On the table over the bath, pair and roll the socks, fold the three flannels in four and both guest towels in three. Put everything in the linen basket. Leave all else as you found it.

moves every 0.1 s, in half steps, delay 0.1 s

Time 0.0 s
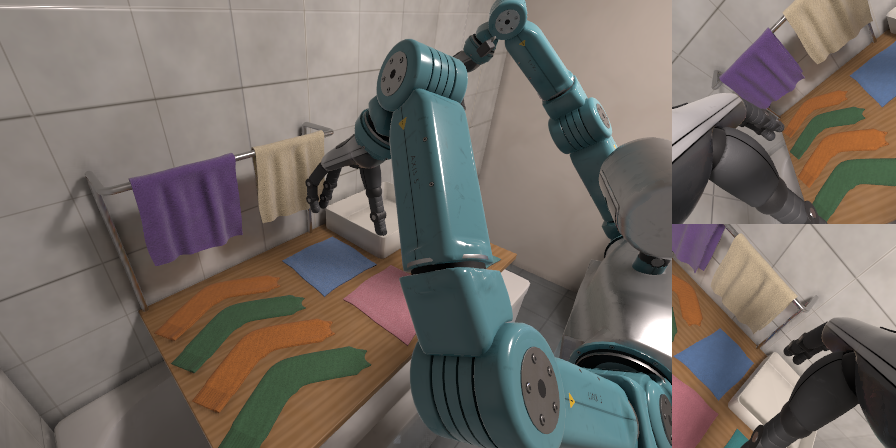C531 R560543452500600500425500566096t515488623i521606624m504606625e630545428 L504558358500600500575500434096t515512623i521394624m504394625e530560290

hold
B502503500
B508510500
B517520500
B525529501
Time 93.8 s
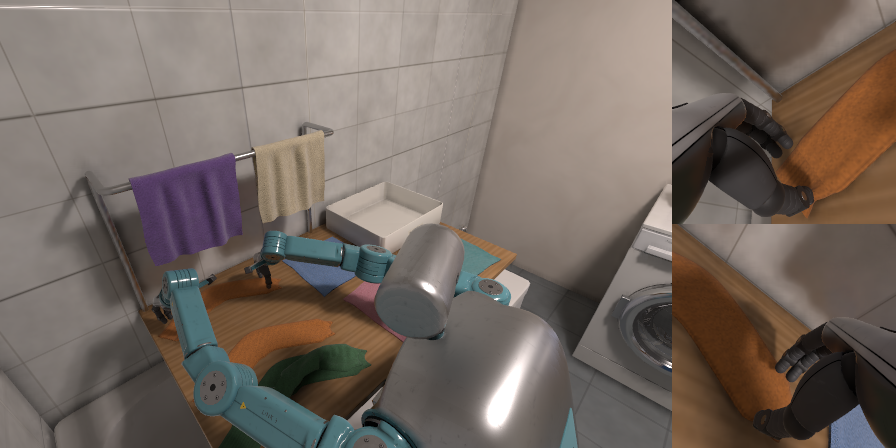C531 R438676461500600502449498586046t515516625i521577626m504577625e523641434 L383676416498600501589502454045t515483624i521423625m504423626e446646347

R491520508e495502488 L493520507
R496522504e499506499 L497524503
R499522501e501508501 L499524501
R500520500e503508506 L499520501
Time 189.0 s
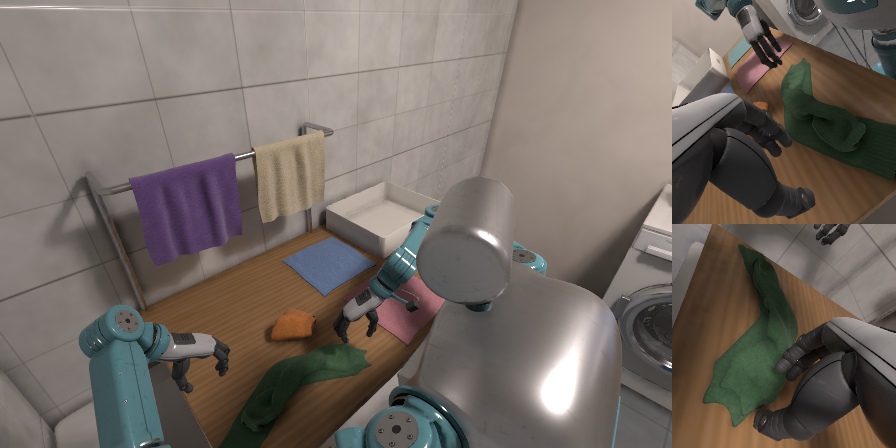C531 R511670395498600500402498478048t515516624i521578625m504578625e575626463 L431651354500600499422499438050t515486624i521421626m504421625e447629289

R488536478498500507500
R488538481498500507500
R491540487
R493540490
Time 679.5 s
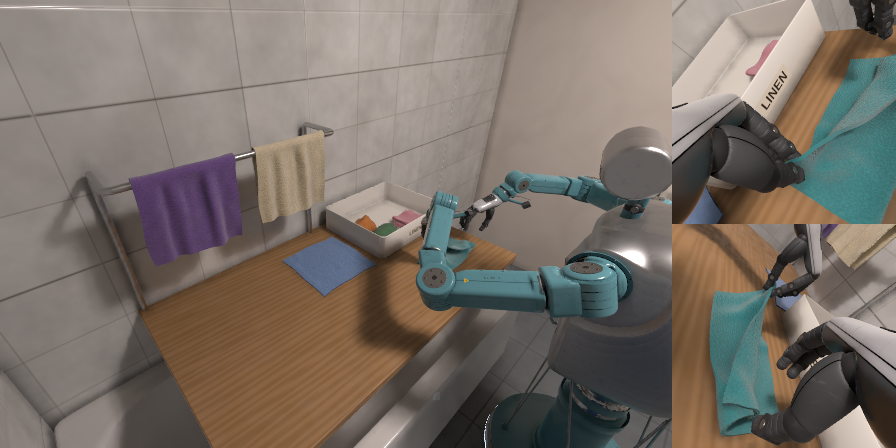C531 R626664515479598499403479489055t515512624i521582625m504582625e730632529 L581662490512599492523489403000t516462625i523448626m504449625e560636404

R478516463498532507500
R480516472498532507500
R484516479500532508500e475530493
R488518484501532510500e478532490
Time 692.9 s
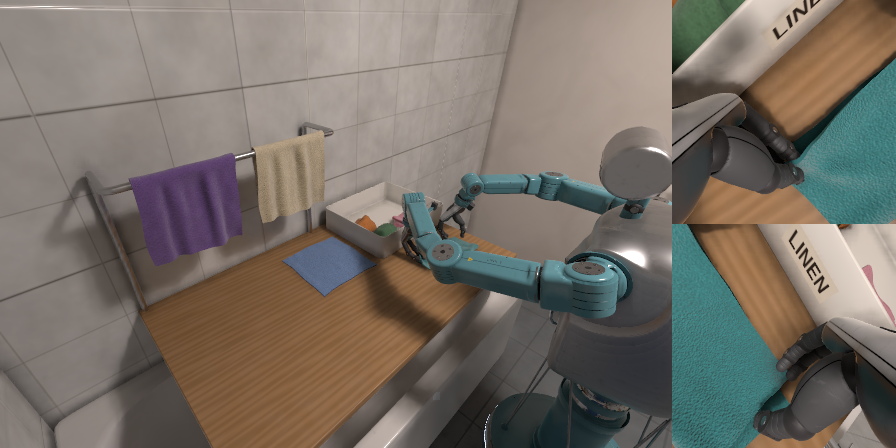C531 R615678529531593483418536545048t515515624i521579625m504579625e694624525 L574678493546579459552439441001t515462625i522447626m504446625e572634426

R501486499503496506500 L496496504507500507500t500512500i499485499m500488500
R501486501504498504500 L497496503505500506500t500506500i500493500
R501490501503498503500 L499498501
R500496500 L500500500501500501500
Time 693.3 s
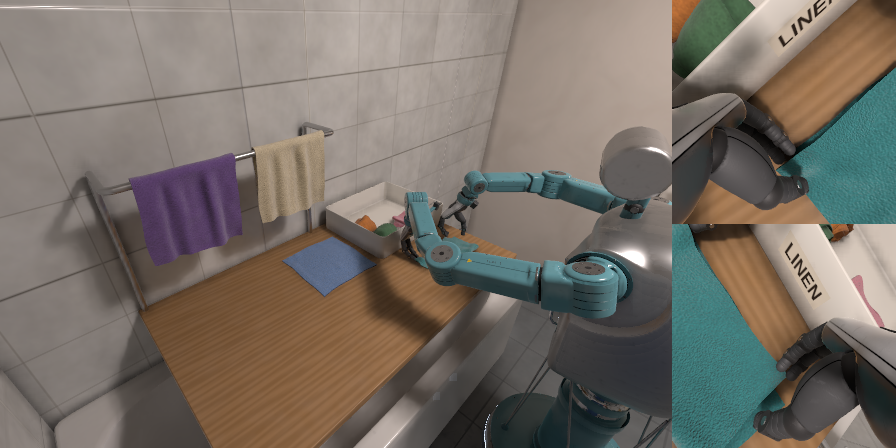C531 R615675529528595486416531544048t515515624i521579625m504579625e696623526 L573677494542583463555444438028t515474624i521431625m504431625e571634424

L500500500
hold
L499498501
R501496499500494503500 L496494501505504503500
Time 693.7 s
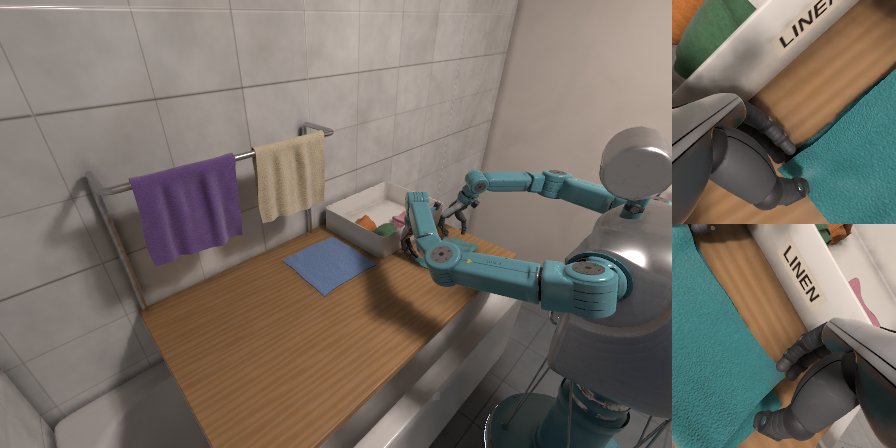C531 R615675529528595486415531543048t515515624i521579625m504579625e696623526 L573677494542583463555444438028t515475624i521432625m504431625e570634424

R504488499501486507500 L492488500511508506500
R507482496504480510500e525492510 L489482497516512509500
R509480498505474512500e531490510 L486476496519514512500
R509478498504470513500 L483474493523514514500
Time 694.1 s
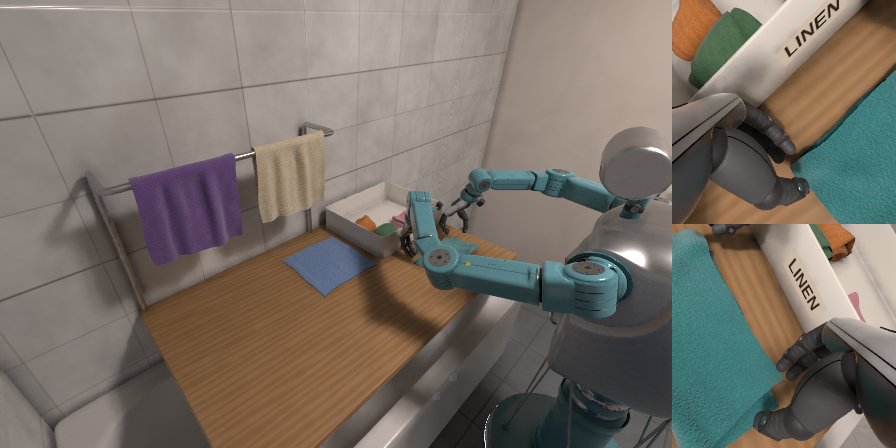C531 R616672528523597492408524531048t515515624i521579625m504579625e700622528 L571674494533589470553456428028t515475624i521432625m504431625e567634419

R510480496502468514500 L486476491523516514500
R510486496504470513500 L489478488523518514500
R510488496504472513500 L491480487522522513500
R510488496501476510500 L491482484519526510500
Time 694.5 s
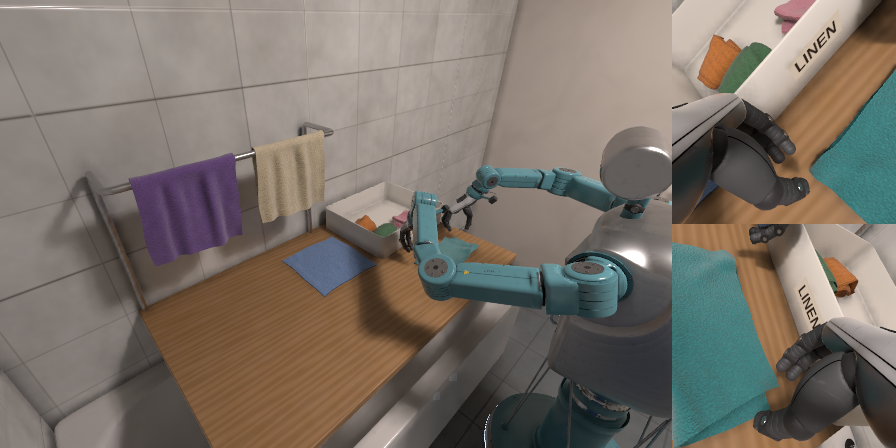C531 R618668528514599499402514510048t515515624i521579625m504579625e707623529 L568669492520596483546475415028t515475624i521432625m504431625e562635409

R511492498498478507500 L493482480517528507500
R510494496497480505500 L496484477514530506500
R510494496500480506500 L497484476514532506500e484496455
R510492496500480506500 L499484474515532505500
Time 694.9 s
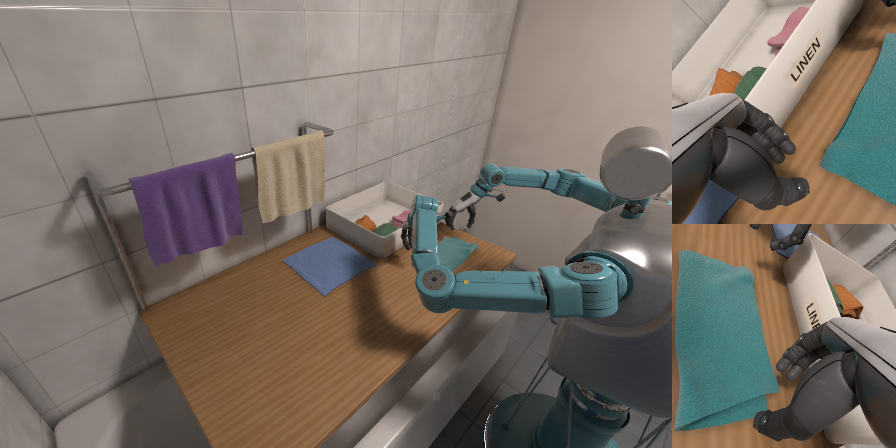C531 R620667527509600500401509495048t515515624i521579625m504579625e711624530 L566665488512599490527488404028t515475624i521432625m504431625e559635400

R510494496500480506500 L500484473515530505500
R510496496498480507500 L502486472514530506500
R509496498497480505500 L500488470514532506500
R509496498498480504500 L499490469514532506500
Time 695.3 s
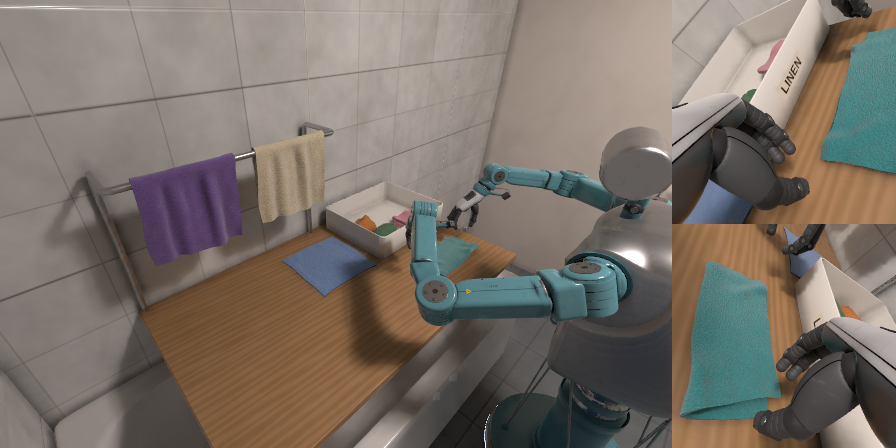C531 R622665526504600500402504480048t515515624i521579625m504579625e714625530 L566662482506600499504499400028t515475624i521432625m504431625e557636390

R509498498500480506500 L497492470515530505500
R507498499500480506500 L496496471515530505500
R507500499498480504500 L493498471514532504500
R506500497498478504500 L490500471510534502500
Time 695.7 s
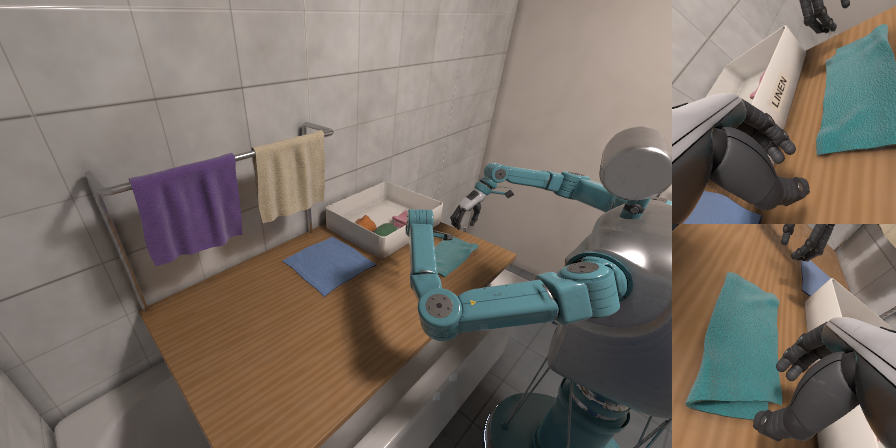C531 R624665526500600500406500465048t515515624i521579625m504579625e715627530 L565661476503599510481510402028t515475624i521432625m504431625e556636380

R507500499500476503500 L489500472506534497500
R506500500499476501500e493498498 L487500474504534496500
R504500499499478501500 L486502472506536497500
R504500499499478501500 L483500472506536497500
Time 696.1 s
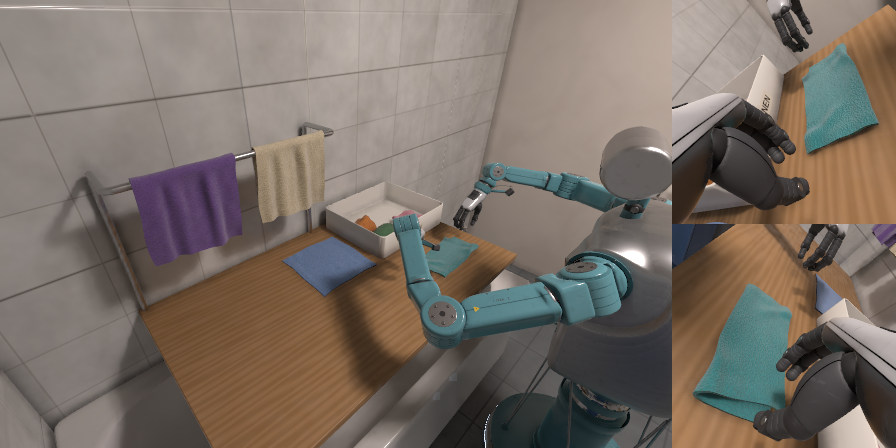C531 R625665526498600499414498449048t515515624i521579625m504579625e714627530 L562661470507599514457515411028t515475624i521432625m504431625e557637376

R506502500499478501500 L483502472504534496500
R504500502499480501500 L486500475504530496500
R503500500499482501500 L488500478504528499500
R501500499500486500500 L491500484504522499500
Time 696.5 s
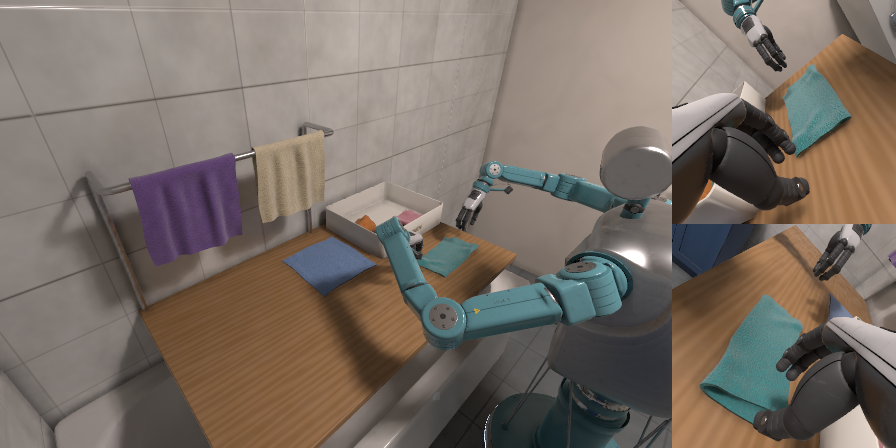C531 R626665526497600498423496437048t515515624i521579625m504579625e712628529 L559661465513598515438520424028t515475624i521432625m504431625e557638377

R500500500500492500500 L493500490501514499500
R501500501500496500500 L496500493
R501500501 L497500497500502500500
R500500500 L500500500
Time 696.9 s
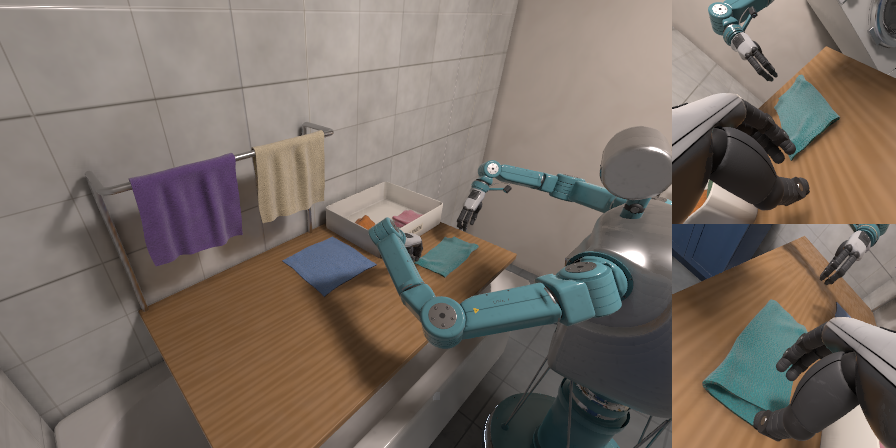C531 R626665526497600498425496434048t515515624i521579625m504579625e711628529 L558661463514598515433521429028t515475624i521432625m504431625e557638377

hold
hold
R504500499 L503500500 B501501500
R507500499 L507500499 B503502501
R511500498 L510502499 B505502502
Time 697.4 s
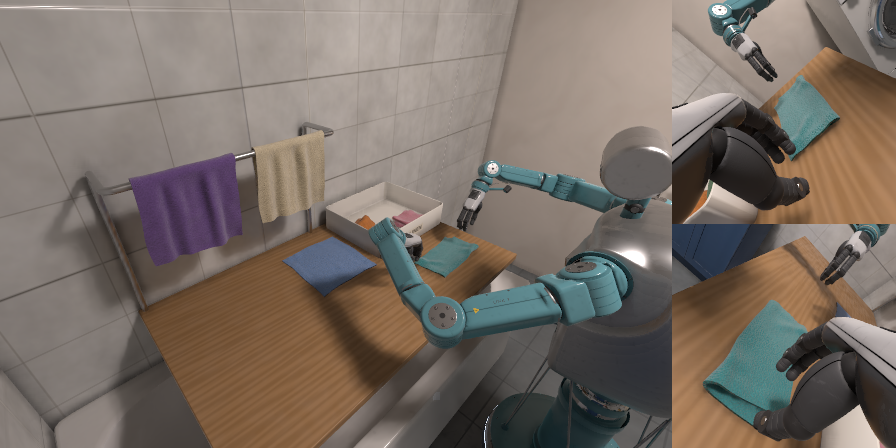C531 R626665525497600498425496433048t515515624i521579625m504579625e711628530 L559661463514598515433521429028t515475624i521432625m504431625e556638377

R516500497500502500500 L513502499 B506503502
R521500497 L518500500500502500500 B507504502
R526500496 L521500497 B509505503
R527500494 L524500497500502500500 B510505504
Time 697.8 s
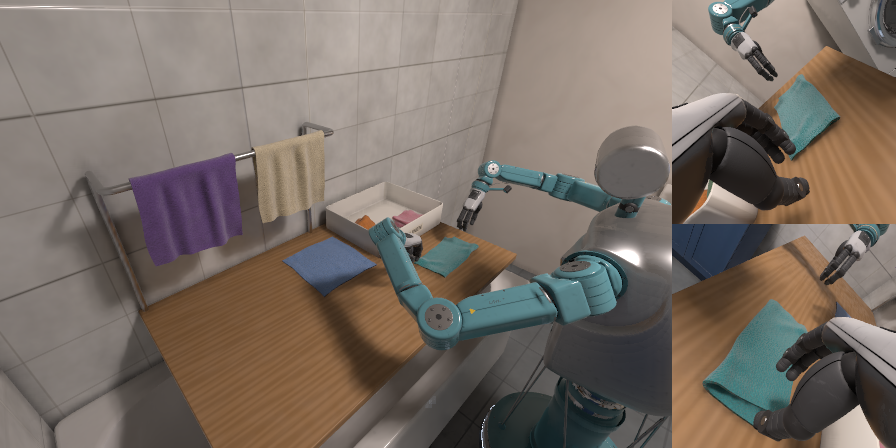C531 R626665526497600498425497434048t515515624i521579625m504579625e712629532 L558661463514598515433521429028t515475624i521432625m504431625e553638376

R530502495500502500500 L527500497 B511506504
R534500493 L530500497500502500500 B512507504
R536500492500502500500 L531500496e499496490 B513507504
R536500492499502499500 L533500498499502499500e499494490 B514507505
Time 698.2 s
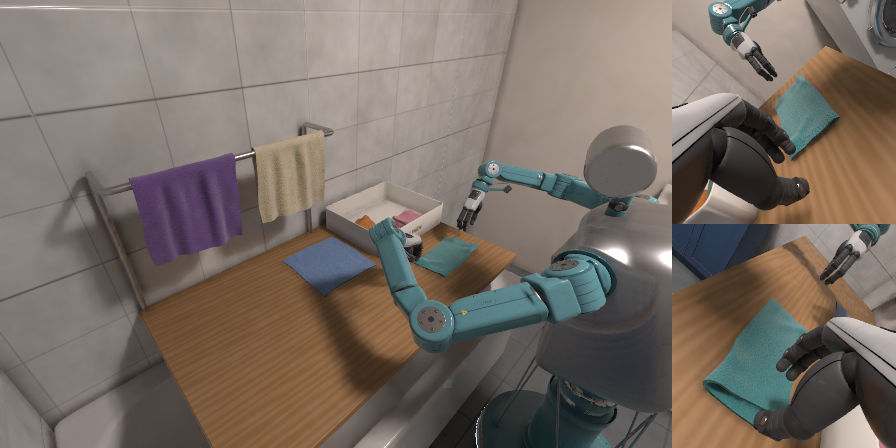C531 R626665526497600498425496434048t515515624i521579625m504579625e712629535 L558661463514598516433521429028t515475624i521432625m504431625e548638375

R539500492499502499500 L536500498 B514507505
R539500492 L534500496500502500500 B514508505
R539500492500502500500e541492498 L533500495 B513508505
R537500494 L531500496500502500500 B513507504
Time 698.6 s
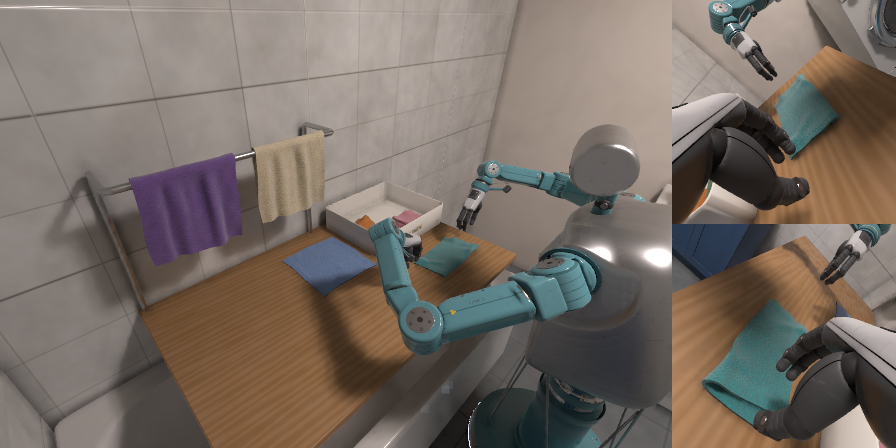C531 R625665526497600498426497433048t515515624i521579625m504579625e712629537 L558661463514598515433520428028t515475624i521432625m504431625e542638373

R534500493500502500500 L533500498500504500500 B513506504
R533502495 L530500500 B512506504
R530500495 L526500499 B510506504
R527498494499502499500 L523500496 B509505503
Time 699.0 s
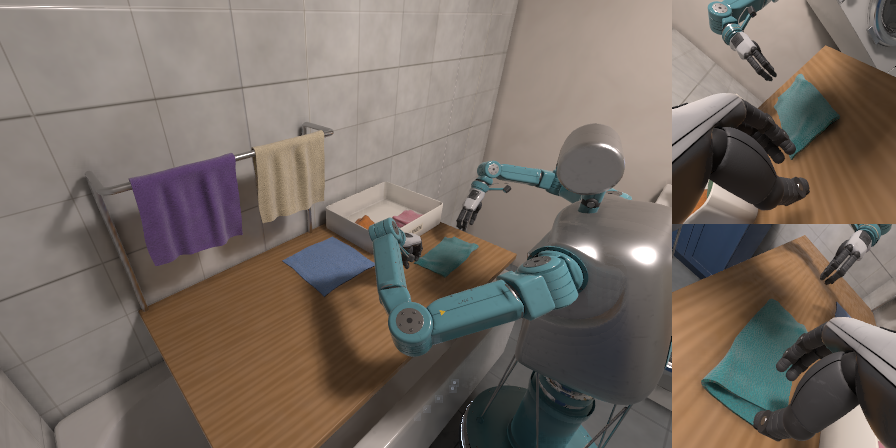C531 R625665526497600498425497433048t515515624i521579625m504579625e713628539 L558661463514598515433520429028t515475624i521432625m504431625e537639373

R523500496 L521500497500502500500 B508505503
R519500497 L517500501 B507504502
R513500496 L513500499 B505503502
R509500498 L510500499 B504502501
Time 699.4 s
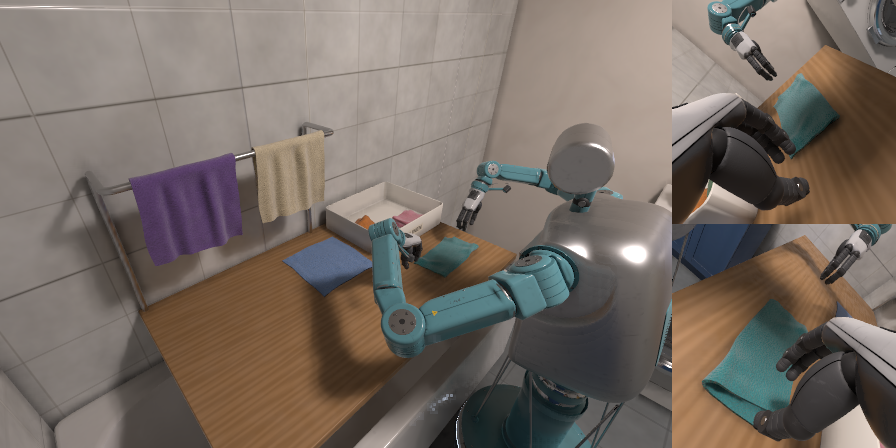C531 R625665526498600498425497434048t515515624i521579625m504579625e712627539 L558661463514598515433520429028t515475624i521432625m504431625e534639373

R504500499
hold
R503500500
hold
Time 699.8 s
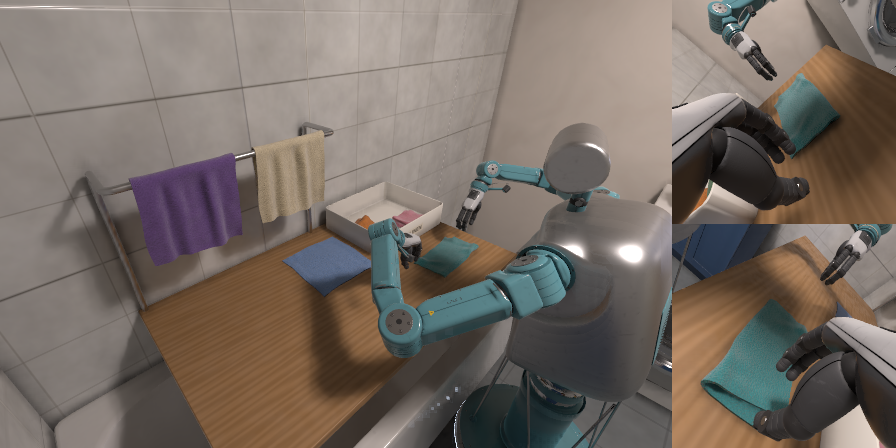C531 R625665526498600498425497433048t515515624i521579625m504579625e712627539 L558661463514598515433520429028t515475624i521432625m504431625e534639373

R500500500
hold
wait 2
R495506497t500502500i500499500m500499500
R488512492500498500500t500506499i500496500m500498499
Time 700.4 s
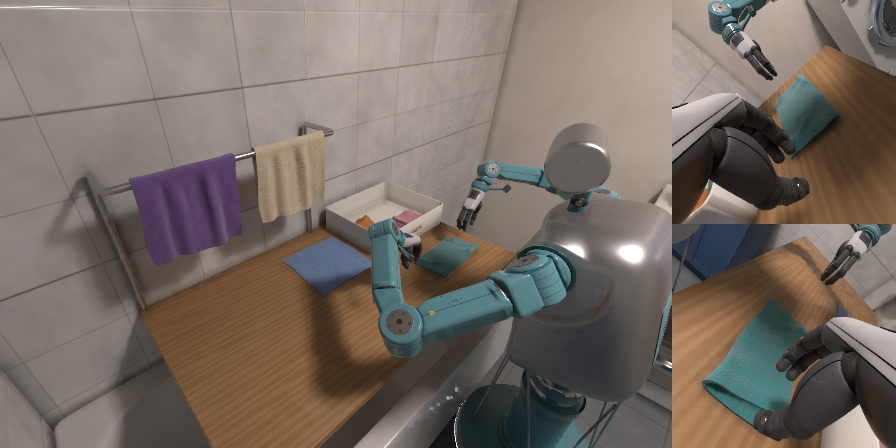C531 R625665526498600498425497433048t515516624i521579625m504579625e712627540 L558661463514598515433520429028t515475624i521432625m504431625e534639373

R482518486500496500500t500501500i500499500m500499500
R480524483500494500500
R478530485500494500500
R480534486501496499500
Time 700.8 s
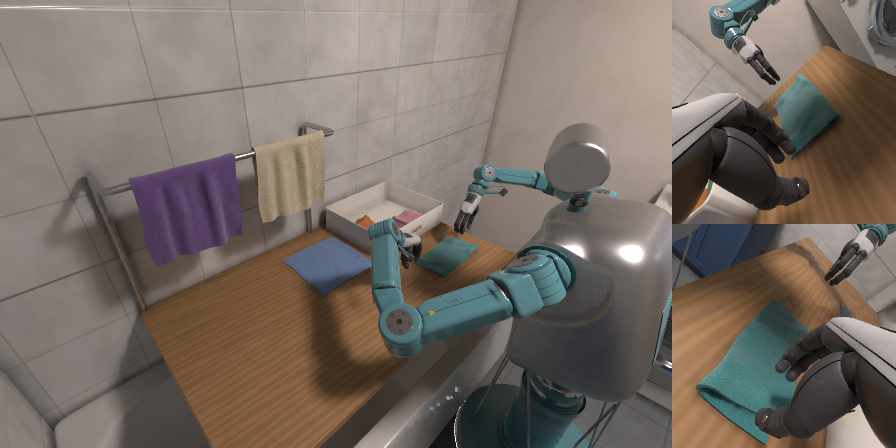C531 R622669523498600498428497431045t515517624i521577625m504578625e708630540 L558661463514598515433520429028t515475624i521432625m504431625e534639373

R484536488501496499500t500499500
R488538489501496501500
R493536493501496501500
R496532496
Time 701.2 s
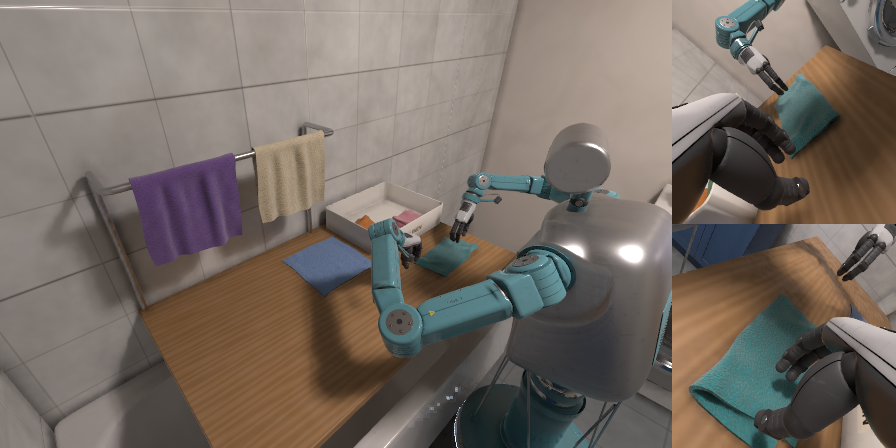C531 R618677521498600498430498429046t515517624i521577625m504578625e704634540 L558661463514598515433520429028t515475624i521432625m504431625e534639373

R497524497
R499516499
R500508500
R500504500
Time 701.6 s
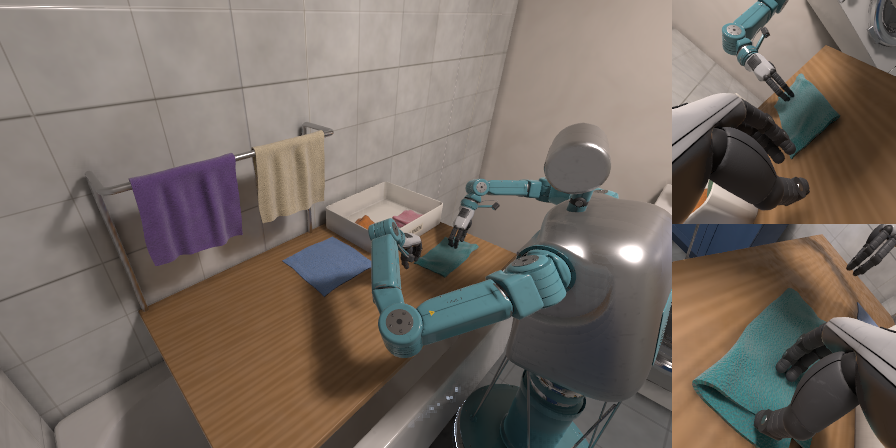C531 R618682520498600499430498428046t515517624i521577625m504577625e704635539 L558661463514598515433520429028t515475624i521432625m504431625e534639373

Ri500500501
hold
Rt500502500i500498500m500498500
R499502499t500505500i500495500m500496500
R497502497i500495500m500496500
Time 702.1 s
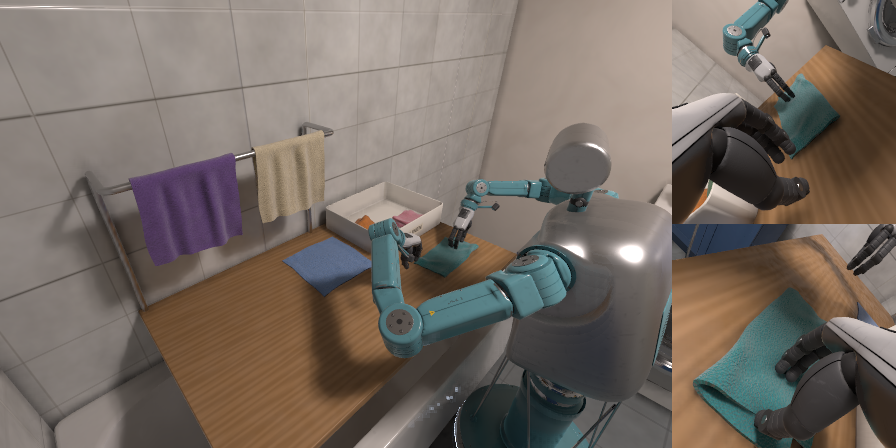C531 R618682520498600499430498428042t515518624i521575625m504576625e704636539 L558661463514598515433520429028t515475624i521432625m504431625e534639373

R497502497t500504500i500495500m500496500
R497502497t500504500i500494500m500496500
R497502497t500504500i500494500m500496500
R497502497t500504500i500494500m500496500
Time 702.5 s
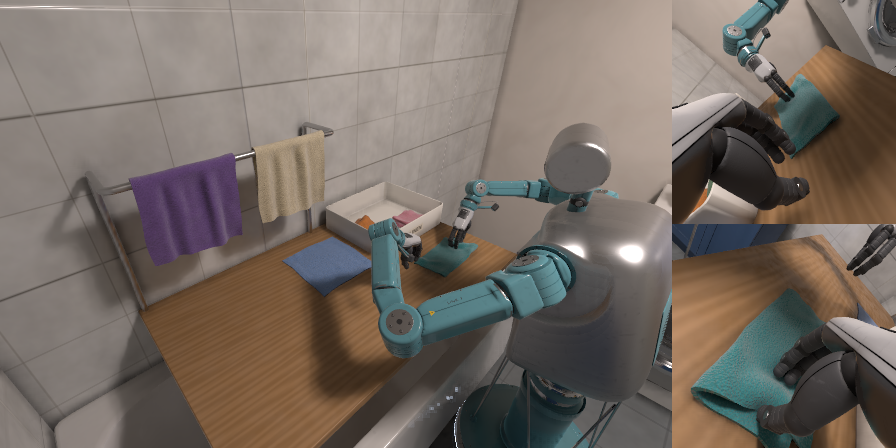C531 R617682519498600498430497428032t515523624i521569626m504571625e703636539 L558661463514598515433520429028t515475624i521432625m504431625e534639373

R496502496t500504500i500493500m500496501
R496502496t500504500i500493500m500496501
R497502497t500505500i500493499m500495500
R497502497t500505500i500492499m500494500
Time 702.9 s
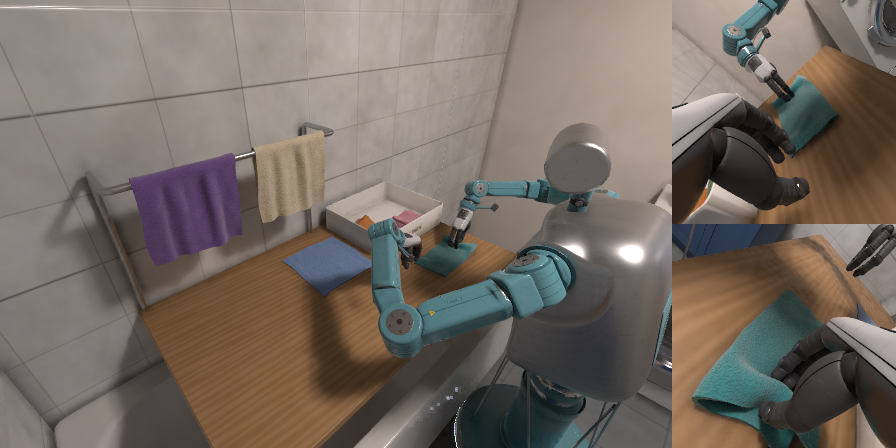C531 R616682518498600498430497428022t515527625i521563626m504565626e703636539 L558661463514598515433520429028t515475624i521432625m504431625e534639373

R497502497t500505500i500493500m500495500
R497502497t500505500i500494500m500495500
R497502497t500505500i500493500m500495500
R496502496t500506500i500492499m500495500
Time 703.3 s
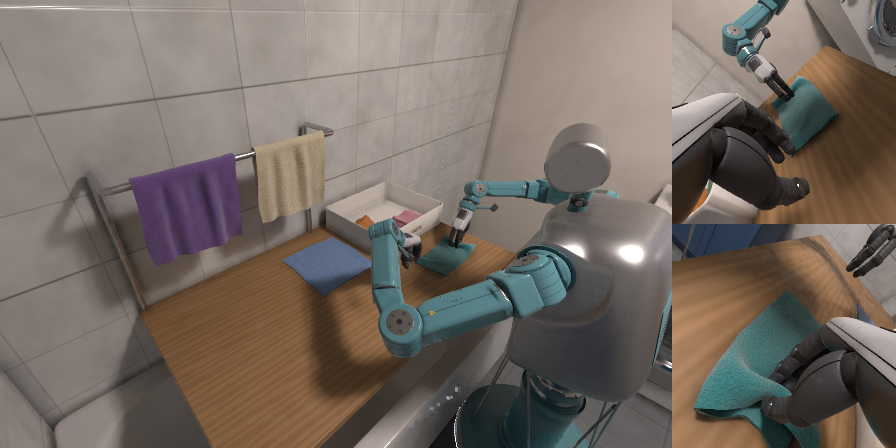C531 R615681517498600499430497428013t515530625i521557627m504559626e702636540 L558661463514598515433520429028t515475624i521432625m504431625e534639373

R496502496t500508499i500491498m500494499
R497502497t500503499i500494499m500494500
Ri500497499m500494500
Rm500494500
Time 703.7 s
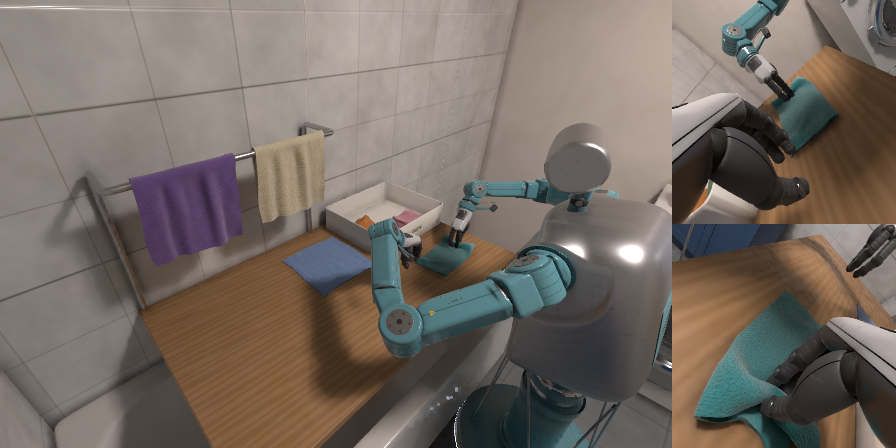C531 R615681517498600499430498428009t514528626i521552626m504553626e701636540 L558661463514598515433520429028t515475624i521432625m504431625e534639373

Rm500493499
Rt502511498i500495499m500498499
Rt502515497i499493498m500498498
Rt502518496i499492497m500497498
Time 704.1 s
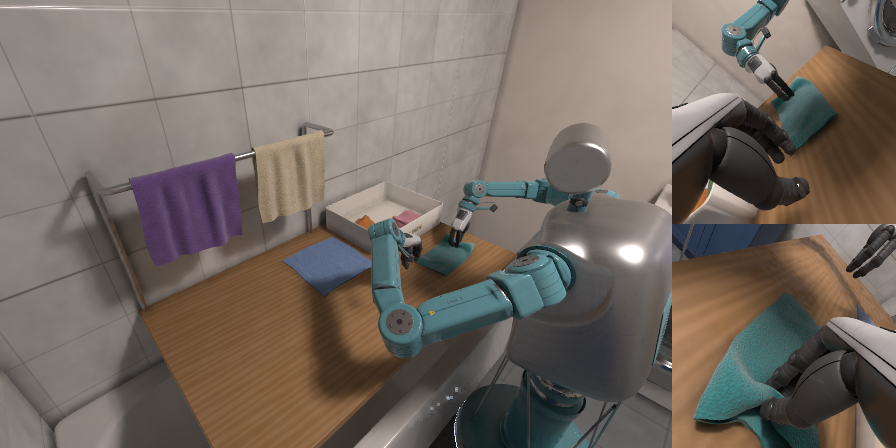C531 R615681517498600499430498428007t514528626i522550626m504551626e701636540 L558661463514598515433520429028t515475624i521432625m504431625e534639373

hold
Ri499492497
R500500500t503517496
R499496499501500499500i499492497
R497488497503500497500
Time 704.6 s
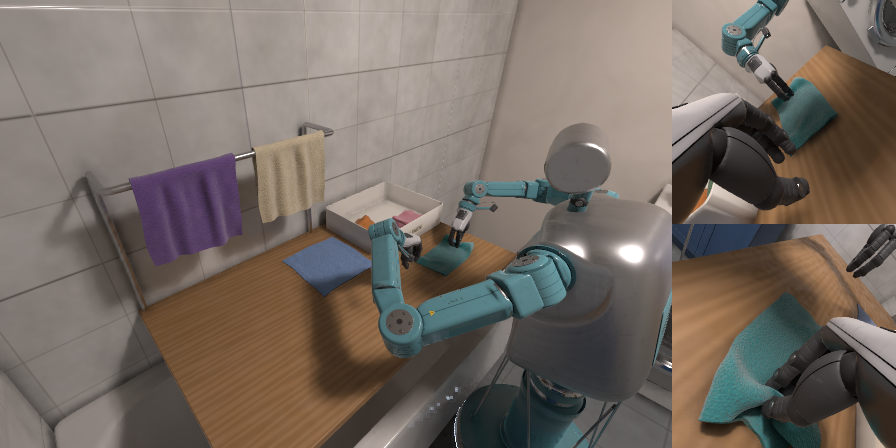C531 R615681517499600499430498428005t513530626i521549625m504551626e701636540 L558661463514598515433520429028t515475624i521432625m504431625e534639373

R496480496503500495500
R495474497504500496500i499492497m501495498e487480506
R496474496504500496500
R497476497504500496500
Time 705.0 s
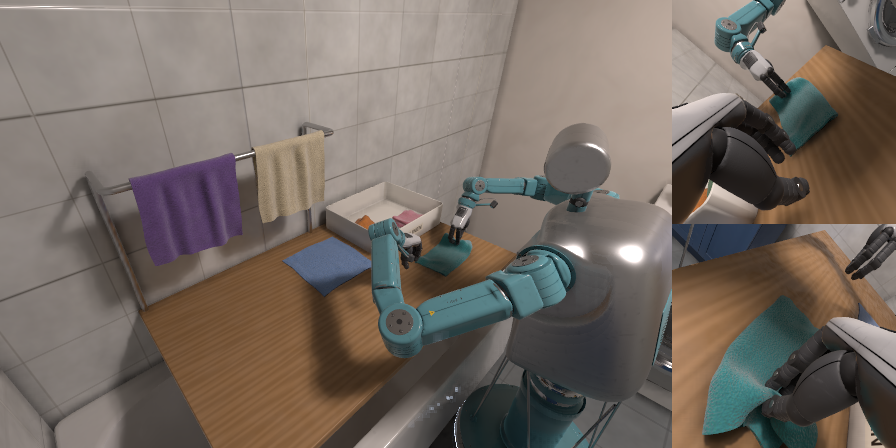C531 R614676516502600502430503429005t513530626i522549625m504551626e698633541 L558661463514598515433520429028t515475624i521432625m504431625e534639373

R497482497t503517496
R499490499503500497500
hold
hold
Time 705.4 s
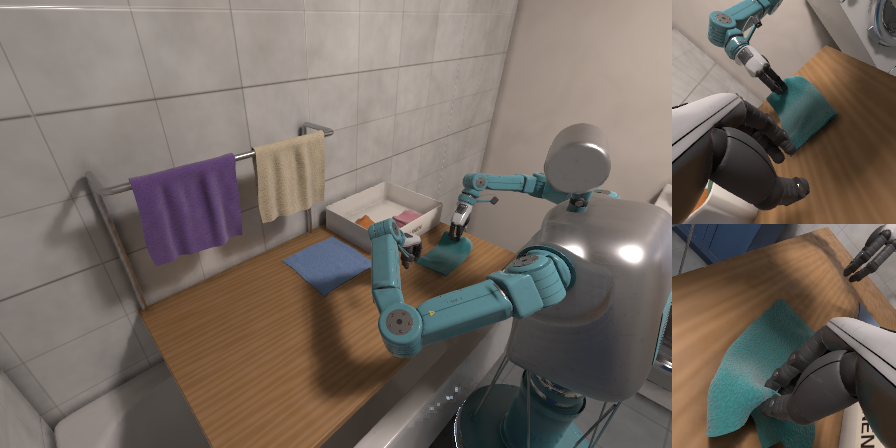C531 R614674516504600504430506429005t513530626i522549625m504551626e697631541 L558661463514598515433520429028t515475624i521432625m504431625e534639373

R500500500
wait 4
R501500499
hold
hold
hold
R497494497500500497500
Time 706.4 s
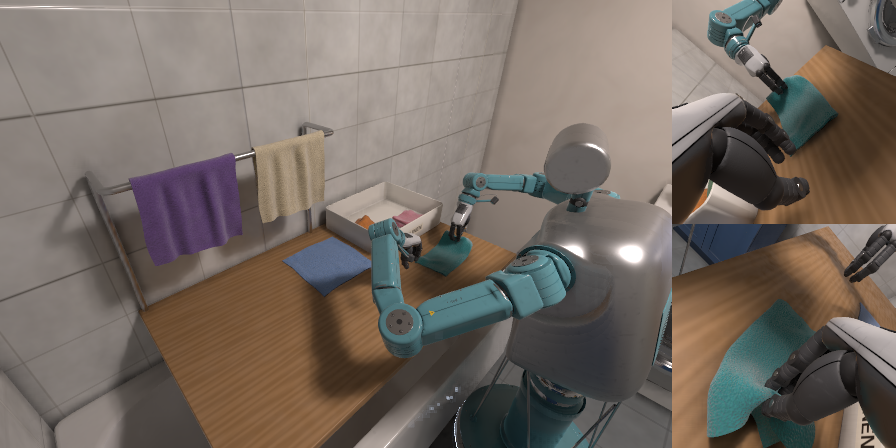C531 R614674516504600504430506429005t513530626i522549625m504551626e697631541 L558661463514598515433520429028t515475624i521432625m504431625e534639373

R493486493503500495500
R489480488509500492500
R487476485510500491500
R484474482512500489500
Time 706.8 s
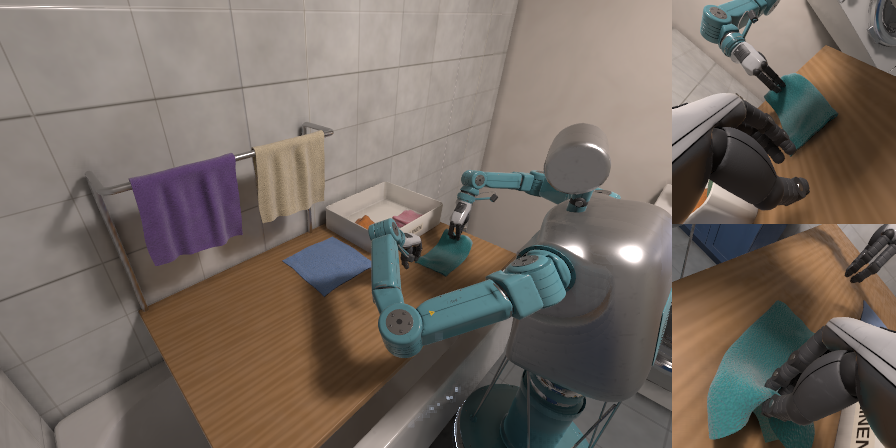C531 R612670513509599509431513429005t513530626i522549625m504551626e691628542 L558661463514598515433520429028t515475624i521432625m504431625e534639373

R481476479515500487500m500495498
R477482475515500484500
R475486475518500481500
R473490473519500483500t503518495
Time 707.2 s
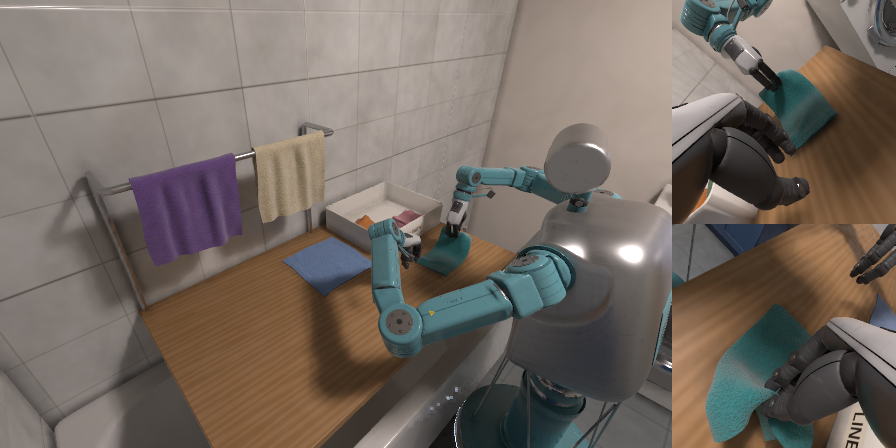C531 R608666509520596520433529432005t513530626i522548625m504550626e678623541 L558661463514598515433520429028t515475624i521432625m504431625e534639373

R473492473519500483500m500495498
R473496473518500484500
R470500473518500484500
R472506472518500484500
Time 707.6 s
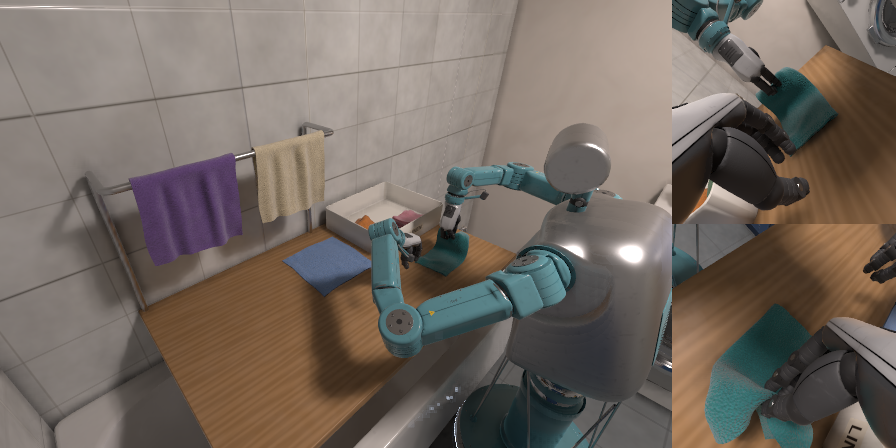C531 R602664504532589533438546437004t513530626i522548625m504549626e663619536 L558661463514598515433520429028t515475624i521432625m504431625e534639373

R473512473517500483500e434480465
R475516475518500484500
R476518476516498485500
R476518476516498485500
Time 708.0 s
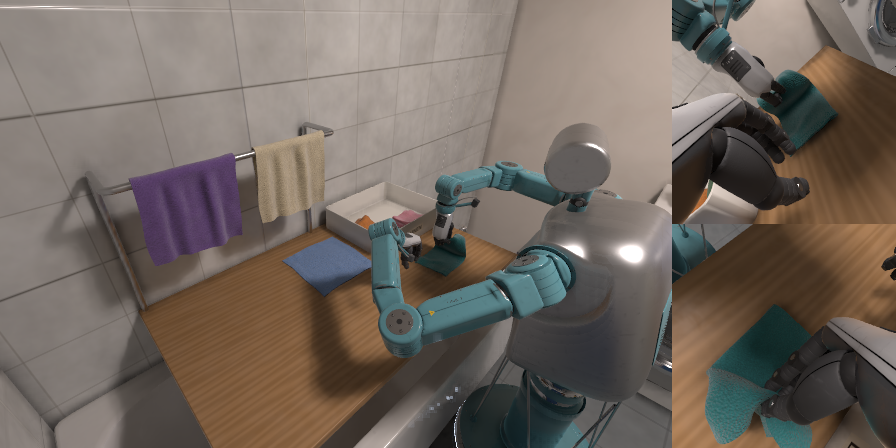C531 R597667499543579544445561443004t513530626i522548625m504549626e650616528 L558661463514598515433520429028t515475624i521432625m504431625e534639373

R476520476516500485500
R477520475513500488500
R479520476512500489500
R480520480510500491500
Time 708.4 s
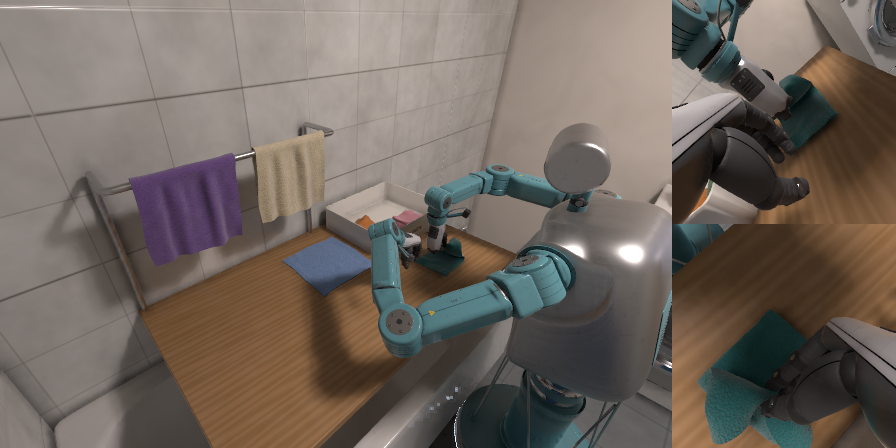C531 R593671494550569552451572450004t513530626i522548625m504549626e639617519 L558661463514598515433520429028t515475624i521432625m504431625e534639373

R481516482507500493500
R488512487506500495500
R492508491504500496500
R496506496
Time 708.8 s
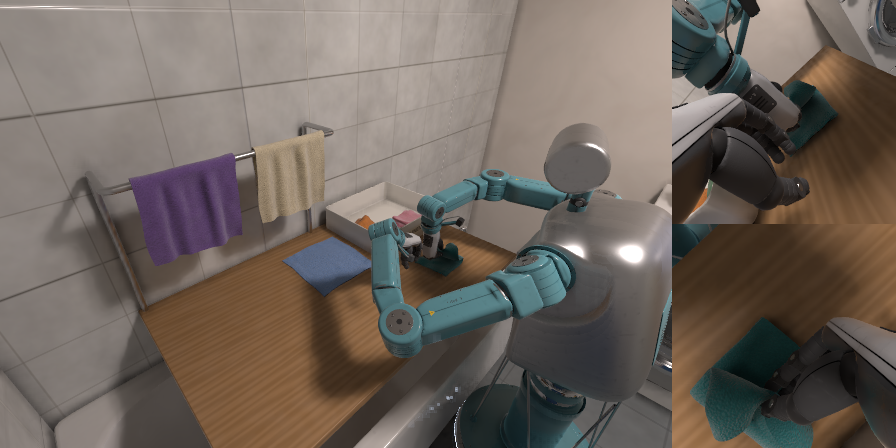C531 R590674491554564555455576454004t513530626i522548625m504549626e634618513 L558661463514598515433520429028t515475624i521432625m504431625e534639373

hold
hold
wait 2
R499498499501500499500 L496500496
R497498497 L489500491
